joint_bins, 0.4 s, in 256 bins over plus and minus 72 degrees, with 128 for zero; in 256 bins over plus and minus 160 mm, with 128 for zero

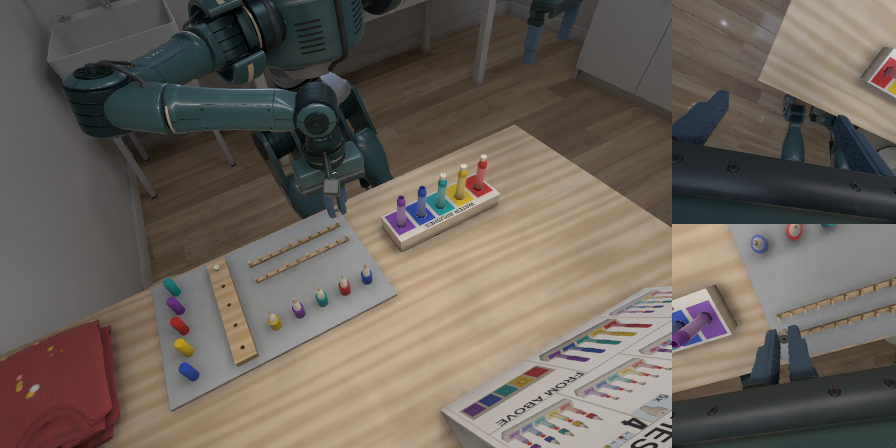R joints 110 57 -114 114 -83 80 -108, 414 -252 135, 0 0 -100, -31 -95 0, 10. L joints 103 54 -87 98 -81 102 -135, 463 278 244, 0 0 -100, 0 -100 0, 110. Torso joints 364. Base. Camera 829 -492 640, -57 32 -75, 62 77 -14

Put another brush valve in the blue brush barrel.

127 97 134 110 138 128 134 1 128 128 128 128 128 128 128 255 127 128 128 128
